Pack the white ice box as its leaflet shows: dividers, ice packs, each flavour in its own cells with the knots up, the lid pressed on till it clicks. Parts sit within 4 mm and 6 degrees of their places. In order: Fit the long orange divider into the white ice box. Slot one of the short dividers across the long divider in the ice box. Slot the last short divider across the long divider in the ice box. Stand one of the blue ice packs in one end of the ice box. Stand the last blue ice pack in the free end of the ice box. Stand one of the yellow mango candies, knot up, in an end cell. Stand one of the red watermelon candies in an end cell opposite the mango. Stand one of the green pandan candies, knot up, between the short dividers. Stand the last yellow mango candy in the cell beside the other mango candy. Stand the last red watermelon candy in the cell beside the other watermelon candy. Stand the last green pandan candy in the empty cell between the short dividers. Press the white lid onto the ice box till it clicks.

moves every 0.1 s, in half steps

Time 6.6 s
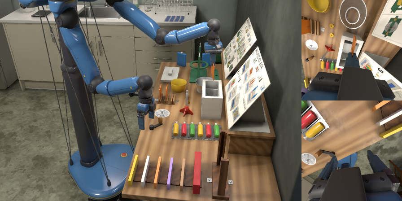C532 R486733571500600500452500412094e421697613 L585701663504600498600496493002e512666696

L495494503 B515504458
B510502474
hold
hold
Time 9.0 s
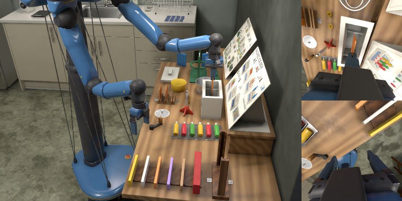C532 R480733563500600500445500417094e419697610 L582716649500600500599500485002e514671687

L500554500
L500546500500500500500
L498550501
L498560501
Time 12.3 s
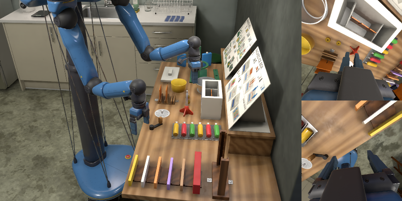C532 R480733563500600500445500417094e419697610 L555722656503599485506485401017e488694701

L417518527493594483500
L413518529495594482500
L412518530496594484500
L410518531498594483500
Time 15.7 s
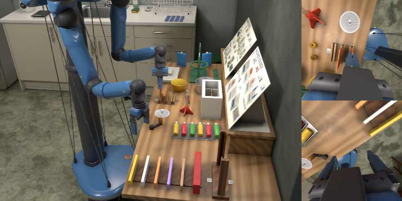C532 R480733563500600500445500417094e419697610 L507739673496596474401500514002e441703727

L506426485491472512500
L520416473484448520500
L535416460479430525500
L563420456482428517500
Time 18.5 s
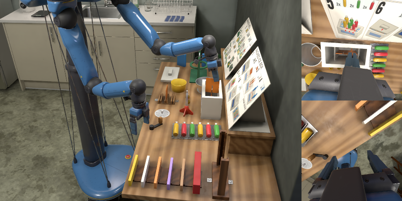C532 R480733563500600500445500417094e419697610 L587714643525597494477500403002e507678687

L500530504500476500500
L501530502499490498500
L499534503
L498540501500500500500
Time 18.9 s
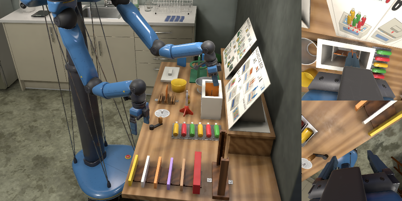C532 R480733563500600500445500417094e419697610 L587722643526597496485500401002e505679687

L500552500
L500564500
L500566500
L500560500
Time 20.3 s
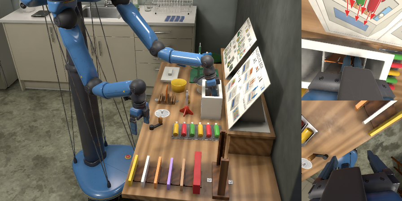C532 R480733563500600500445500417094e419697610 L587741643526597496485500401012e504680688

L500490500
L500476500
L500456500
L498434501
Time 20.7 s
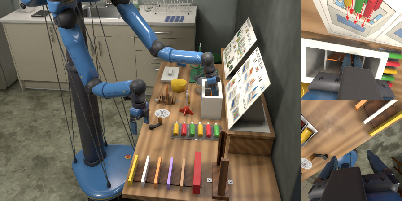C532 R480733563500600500445500417094e419697610 L587736643526597496484500401012e504680688

L489426506500508500500
L473436513503524501500
L443454525504544503504
L412472535504564507500
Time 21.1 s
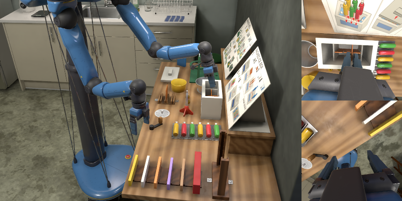C532 R480733563500600500445500417094e419697610 L580722646524597493467501406012e500684691

L391492546505574509507
L381506549502576508500
L378518549502576508504
L381526549500574504500
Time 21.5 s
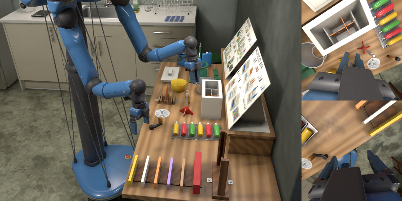C532 R480733563500600500445500417094e419697610 L555722656512598484421500439023e484696702

L383530548497574504500
L383532548496574502500
L388530546495570498500
L396528543495562498500
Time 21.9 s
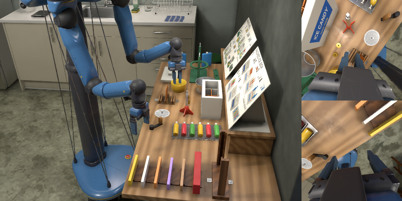C532 R480733563500600500445500417094e419697610 L530728667502597477401499489023e464703714

L419522535495548498500
L446514523496532500500
L472508511498518501500
L490504503
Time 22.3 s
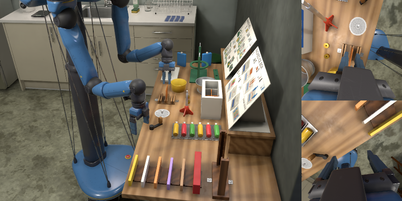C532 R480733563500600500445500417094e419697610 L517732672496597474401501516023e452704720

hold
hold
hold
L500512500
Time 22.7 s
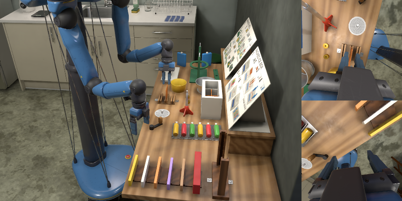C532 R480733563500600500445500417094e419697610 L517732672496597475401500516023e452704721

L500526500
L500540500
L500550500
L500544500
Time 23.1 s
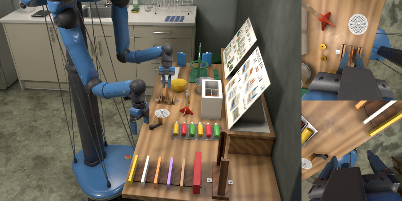C532 R480733563500600500445500417094e419697610 L517740672496597475401500516023e450704722

L500530500
L500514500
L498504501
hold
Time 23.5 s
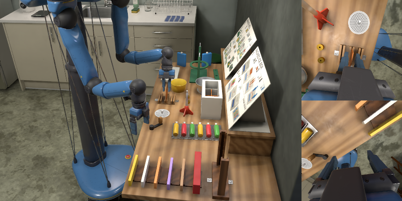C532 R480733563500600500445500417094e419697610 L517745672496597475401500516023e449704722

L500500500500500500478
hold
hold
L500498500
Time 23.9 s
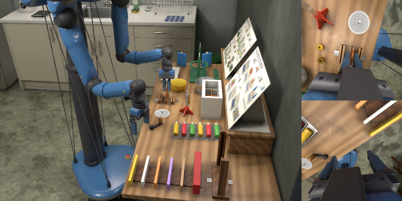C532 R480733563500600500445500417094e419697610 L517745672496597475401500516008e449704722

hold
hold
hold
hold
L500486500
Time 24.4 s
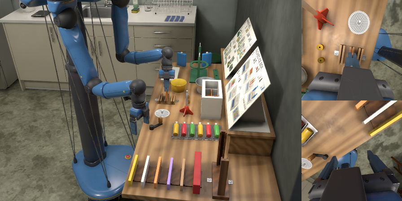C532 R480733563500600500445500417094e419697610 L517744672496597475401500516002e449704722

L502470499
L507450496500496500500
L518432492499488498500
L545426482496474497500
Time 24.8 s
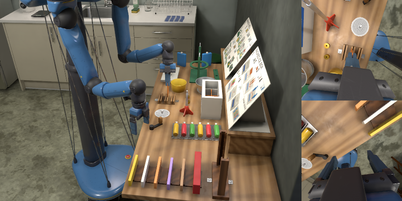C532 R480733563500600500445500417094e419697610 L520732671499596474400501509002e453704720

L571426472494460497500
L589426467493452495500
L597428465492450493500
L599430464491450496500
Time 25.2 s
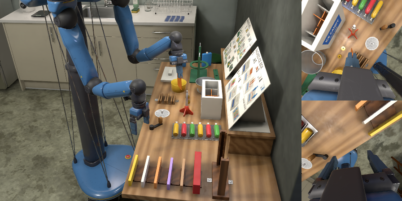C532 R480733563500600500445500417094e419697610 L540716663512595470404504473002e469702712

L600432466492448498500
L602438469494446501500
L604446470496444505500
L610464472500440509500
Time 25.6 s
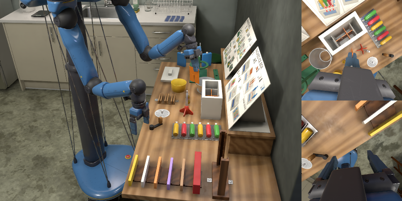C532 R480733563500600500445500417094e419697610 L563703656522594474424500435002e489694702

L614484474503438510500
L606506481507442508500
L588522486506452506500
L560522490504466503500
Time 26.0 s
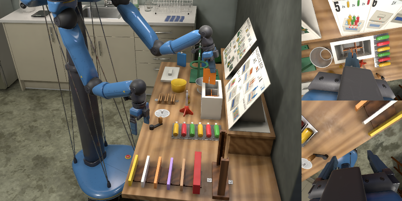C532 R480733563500600500445500417094e419697610 L585705652523596487455499411002e505682694

L535516497503480501500
L513508499502492499500
L503502501502498499500
hold
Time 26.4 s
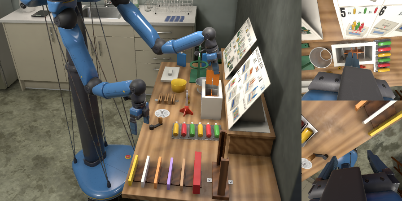C532 R480733563500600500445500417094e419697610 L588706652524597490461500408002e508679692

hold
L498510501
L498520501500498500500
L499526503500490500500
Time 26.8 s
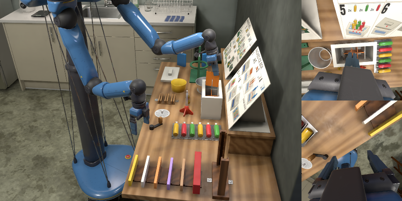C532 R480733563500600500445500417094e419697610 L588709652524597491463500407002e507680692

L502528504500482500500
L500528504500474500500
L501530506500468500500
L500530504500476500500
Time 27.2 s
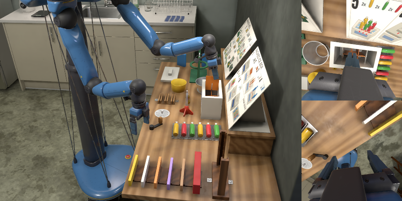C532 R480733563500600500445500417094e419697610 L588716653525597496482500402002e506681692

L499532503500490500500
L498534501
L500540500
L500552500
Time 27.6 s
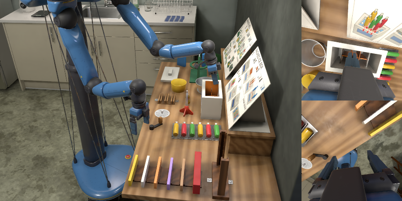C532 R480733563500600500445500417094e419697610 L588725653525597496484500401002e504682692

L500564500
L500566500
L498560501
L498544501
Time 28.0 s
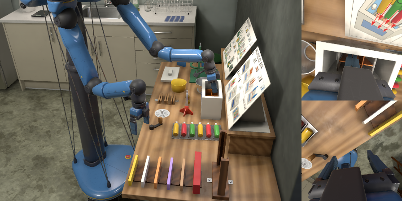C532 R480733563500600500445500417094e419697610 L588739653525597496484500401002e503683693

L500526500
L500510500
hold
L498500501
hold
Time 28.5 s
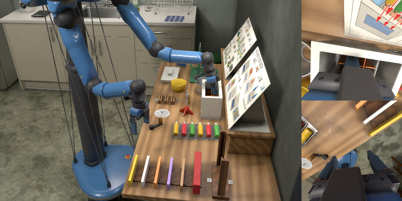C532 R480733563500600500445500417094e419697610 L588741653525597496484500401002e503683693

L500500500500498500510
L500498500
hold
hold
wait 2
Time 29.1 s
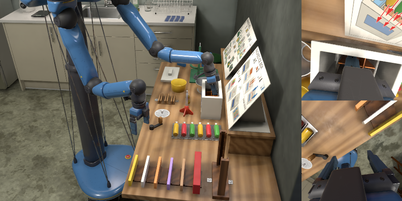C532 R480733563500600500445500417094e419697610 L588741653525597496485500401002e503683693

hold
hold
hold
hold
L500498500
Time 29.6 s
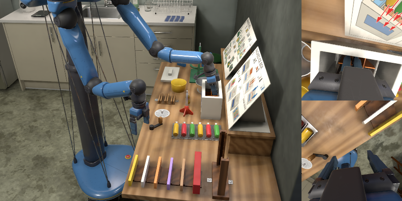C532 R480733563500600500445500417094e419697610 L588741653525597496485500401012e503683693

L500484500
L500466500
L500442500
L500424504
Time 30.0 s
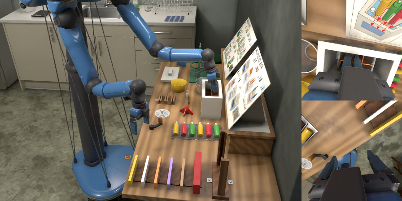C532 R480733563500600500445500417094e419697610 L588734653525597496485500401012e503683693

L501426522497498499500
L501438547495494498504
L499446578495490498500
L499448606496486497507
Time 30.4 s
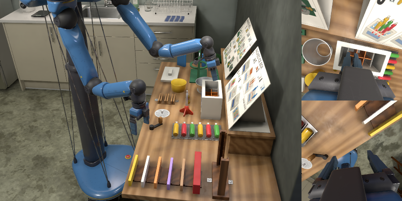C532 R480733563500600500445500417094e419697610 L588719663527596494489497401014e503685698

L498450617497482495500
L497454623500480496503
L496458625501480497500
L496460625503478496504
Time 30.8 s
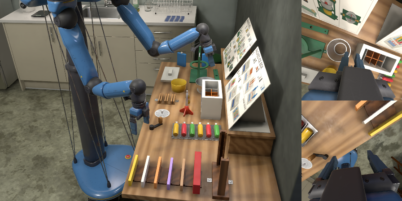C532 R480733563500600500445500417094e419697610 L588708690531595497503496400022e501689709

L492466627503476496500
L491472628503476496503
L487476630503476496500
L483482630502476499503
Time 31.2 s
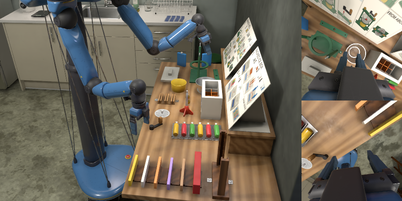C532 R480733563500600500445500417094e419697610 L585702718534594504521496402029e499691719

L477494629501474502500
L475504628499474503500
L469514627497474504500
L464526620497474506500
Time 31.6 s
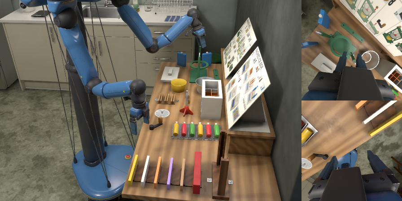C532 R480733563500600500445500417094e419697610 L579702747531595509540496408032e497692729

L459536616495476512500
L453544615494476515503
L451548609493474516500
L447552607491474516500
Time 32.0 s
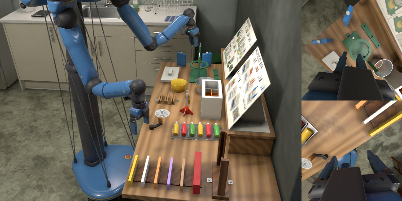C532 R480733563500600500445500417094e419697610 L569712772519598509557496418034e493692739

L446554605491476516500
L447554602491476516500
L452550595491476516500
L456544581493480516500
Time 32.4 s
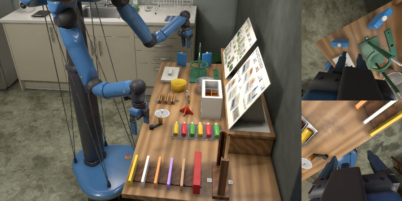C532 R480733563500600500445500417094e419697610 L558724795505600503572498430035e492689749

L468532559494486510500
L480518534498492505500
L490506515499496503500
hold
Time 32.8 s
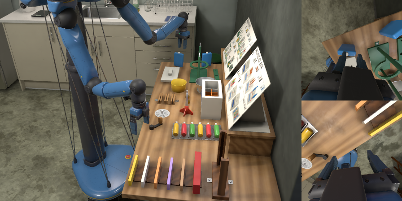C532 R480733563500600500445500417094e419697610 L552729804500600499577500436035e493687754

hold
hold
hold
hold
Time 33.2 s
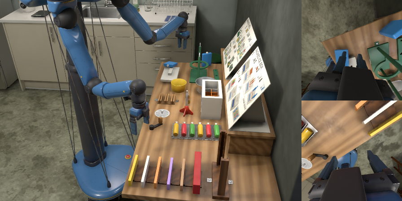C532 R480733563500600500445500417094e419697610 L553729804500600499577500436035e493687754

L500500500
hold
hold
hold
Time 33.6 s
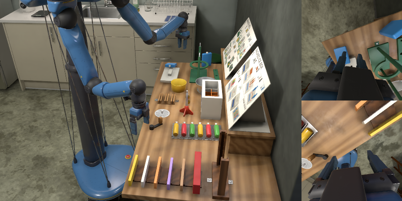C532 R480733563500600500445500417094e419697610 L553729803500600500577500436035e493687754

B502494508
B508484524
B514472542
B517466552
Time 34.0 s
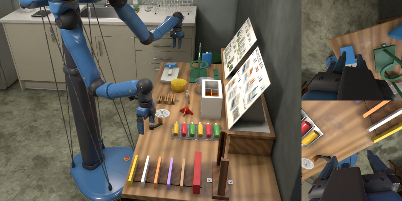C532 R490732562500600499453499412094e424697604 L540730808500600499582500443035e487687753

B517464553
B515470545
B510480531
L501506511500500500500 B504493513
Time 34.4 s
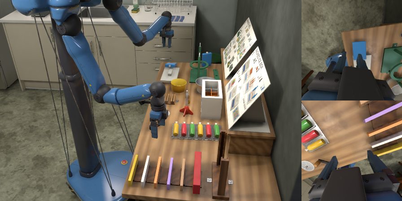C532 R503734558500600501464501407094e433697592 L523728808500600500589500453035e475687748

hold
hold
L499502503
hold
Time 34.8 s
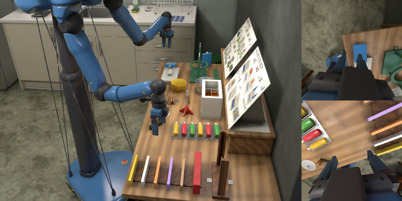C532 R503733561500600500464500407094e434697593 L524730811500600499588500453035e475687749

hold
hold
L500500500
hold
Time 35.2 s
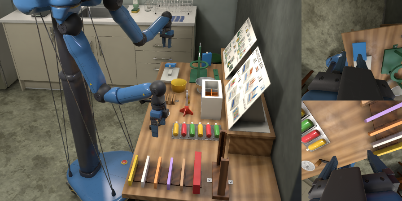C532 R503733559500600500463500407094e434697593 L524729809500600500588500453035e475687748

hold
hold
hold
L501500493505510502500
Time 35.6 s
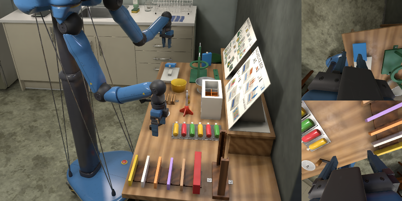C532 R503733560500600500463500407094e434697593 L524729810500600500588500453035e475687749

L499506487511526503500
L498514480519546506500
L499518473528564510500
L498520467534576516500
